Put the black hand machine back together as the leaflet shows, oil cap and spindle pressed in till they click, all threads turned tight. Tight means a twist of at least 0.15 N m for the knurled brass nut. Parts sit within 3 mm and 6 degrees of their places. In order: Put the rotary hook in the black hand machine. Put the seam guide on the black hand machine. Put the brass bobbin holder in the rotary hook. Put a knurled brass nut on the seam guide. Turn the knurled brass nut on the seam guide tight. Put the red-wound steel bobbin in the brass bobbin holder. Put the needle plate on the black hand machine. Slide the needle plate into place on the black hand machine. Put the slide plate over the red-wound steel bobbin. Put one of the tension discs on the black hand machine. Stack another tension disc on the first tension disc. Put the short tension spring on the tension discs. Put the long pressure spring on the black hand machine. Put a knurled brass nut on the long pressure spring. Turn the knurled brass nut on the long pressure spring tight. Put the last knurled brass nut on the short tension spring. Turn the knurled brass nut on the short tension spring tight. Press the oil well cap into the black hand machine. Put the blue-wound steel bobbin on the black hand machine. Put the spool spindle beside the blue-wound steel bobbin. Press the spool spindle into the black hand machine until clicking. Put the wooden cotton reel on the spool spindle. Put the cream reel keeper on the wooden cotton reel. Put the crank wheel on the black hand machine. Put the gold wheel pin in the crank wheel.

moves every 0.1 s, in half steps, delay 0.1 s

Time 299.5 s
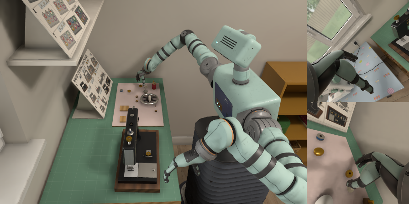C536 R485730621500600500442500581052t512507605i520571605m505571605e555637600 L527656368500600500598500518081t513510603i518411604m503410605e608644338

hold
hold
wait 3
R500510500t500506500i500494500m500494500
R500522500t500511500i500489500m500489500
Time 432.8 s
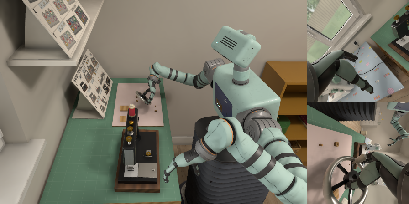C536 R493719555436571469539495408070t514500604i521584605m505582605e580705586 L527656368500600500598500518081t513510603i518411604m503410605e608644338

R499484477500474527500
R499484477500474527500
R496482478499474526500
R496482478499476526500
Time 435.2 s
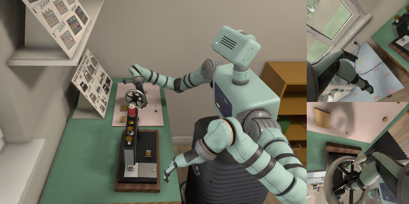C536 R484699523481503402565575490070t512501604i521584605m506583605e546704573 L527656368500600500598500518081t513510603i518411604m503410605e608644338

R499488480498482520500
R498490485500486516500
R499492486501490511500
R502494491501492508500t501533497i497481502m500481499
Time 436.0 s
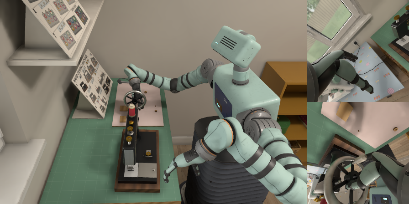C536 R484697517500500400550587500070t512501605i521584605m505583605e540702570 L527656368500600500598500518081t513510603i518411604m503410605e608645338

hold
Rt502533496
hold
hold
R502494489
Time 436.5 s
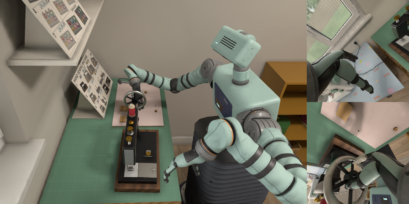C536 R484698517500500400550586500070t514501605i521585605m505583605e541702570 L527656368500600500598500518081t513510603i518411604m503410605e608645338

R500494476500498503500e488508474
R500494470
R500492470500498503500
R501494474
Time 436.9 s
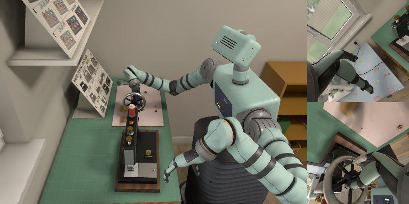C536 R483697512501500400549587501070t514501605i521585605m505583605e539704566 L527656368500600500598500518081t513510603i518411604m503410605e608644338

R503494479t499532496i497480502m501481499
R503494484
R504496490
hold
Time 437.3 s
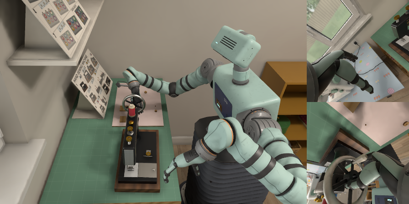C536 R483697507502500400549587501070t514501605i520585605m505583605e538705562 L527656368500600500598500518081t513510603i518411604m503410605e608644338

hold
R501494501
Rt498532496i498480502
R503494500
R502496494
R502496489
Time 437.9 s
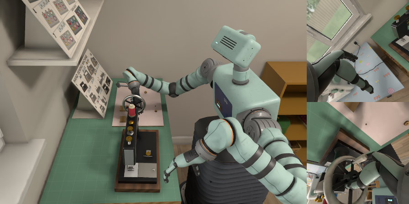C536 R483697507502500400549587501070t513501605i521585605m506583605e538705562 L527656368500600500598500518081t513510603i518411604m503410605e608645338

R502494486
R503494487
R503494487
R503496484
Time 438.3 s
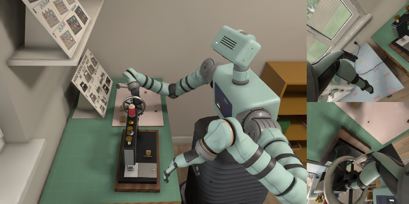C536 R483697504502500400549587501070t513501604i521585605m506583605e537706560 L527656368500600500598500518081t513510603i518411604m503410605e608644338

R503496481
R503496481
R502496480
R502496480
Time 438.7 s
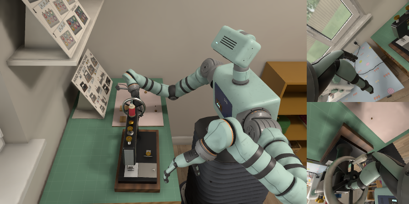C536 R483697500502500400549587501070t512501604i521584605m506583605e537706557 L527656368500600500598500518081t513510603i518411604m503410605e608644338

R503496484
R504496490
R502496494
hold
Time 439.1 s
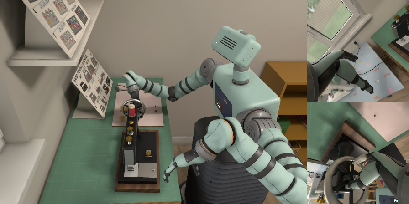C536 R483697497502500400549587501070t512501604i521584605m506583605e536707555 L527656368500600500598500518081t513510603i518411604m503410605e608644338

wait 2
R504496496500500500500t500517500i498490502m500490500
Rt501500500i500499500m500499500
Rt500499500i500501500m500501500
Rt500499500i500501500m500502500
Rt499498500i500501500m500502500
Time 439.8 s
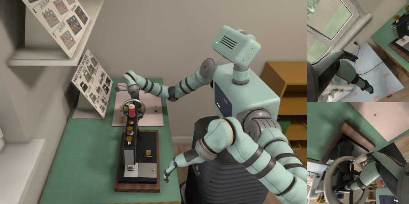C536 R483697497502500400549587500074t513499604i521587605m505585605e536707555 L527656368500600500598500518081t513510603i518411604m503410605e608644338

R501498501t499498500m500502500
R501498514t500489498i499502500m500504500
R500498527
R501496533t500493499
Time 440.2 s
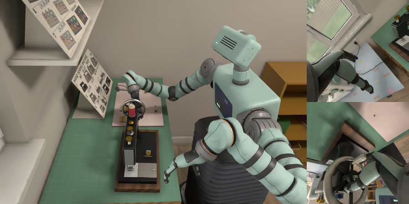C536 R483697498502500400549587501081t512493604i521589604m506588605e536707555 L527656368500600500598500518081t513510603i518411604m503410605e608644338

R502496534
R503498532t500501500
R502498531
R502498531t501501500
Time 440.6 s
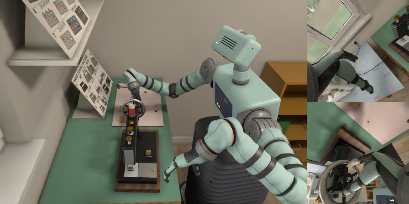C536 R483697505502500400549587501081t512489603i520590604m506590605e538705561 L527656368500600500598500518081t513510603i518411604m503410605e608644338

R500498530
R500496524
R501496517
hold
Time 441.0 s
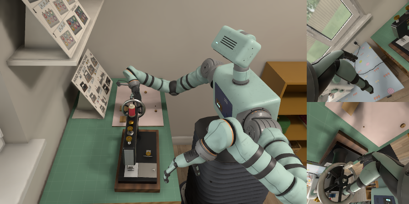C536 R483697511502500400549587501081t513490603i520590604m506590605e539704565 L527656368500600500598500518081t513510603i518411604m503410605e608644338

hold
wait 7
R503498503
hold
hold
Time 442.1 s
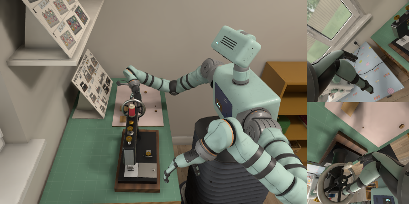C536 R483697511502500400549587501081t513490603i520590604m506590605e539703566 L527656368500600500598500518081t513510603i518411604m503410605e608644338

hold
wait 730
R502498515t499510502i500492501m500496500e499498501
R500498530t499516502i500487501m500490500
R500500530501504496500t500517501i500486501m500488500
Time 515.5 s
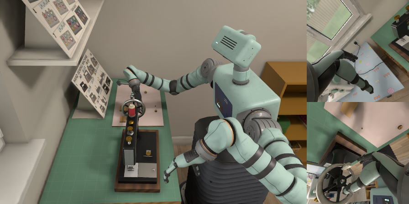C536 R483697513502500400549587501080t513494604i520585605m506588605e539703566 L527656368500600500598500518081t513510603i518411604m503410605e608644338

R501500523502510489500t500512500i500488500m500488500
R501502520503518481500t500511500i500488500m500488500
R501506520506522478500t500512500i500488500m500488500
R501508523506524476500t500507500i500490500m500488500
